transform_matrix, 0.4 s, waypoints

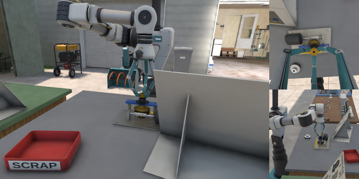R 450 72 111, 0 0 -100, -42 -91 0, 27, tips 0 -21 199, 18 9 199, -17 10 199. Base. Camera 1068 274 340, -89 -34 -31, -37 93 3
matrix: 0.906 -0.423 -0.001 0.450 -0.423 -0.906 0.001 0.072 -0.001 0.000 -1.000 0.111; gripper: 0.027; thumb: 0.000 -0.021 0.199; index: 0.018 0.009 0.199; middle: -0.017 0.010 0.199
base: 0.000 0.000 0.000

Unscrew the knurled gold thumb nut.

matrix: 0.323 -0.947 -0.003 0.449 -0.947 -0.323 0.004 0.072 -0.005 0.002 -1.000 0.111; gripper: 0.034; thumb: 0.000 -0.024 0.199; index: 0.021 0.011 0.199; middle: -0.019 0.012 0.199
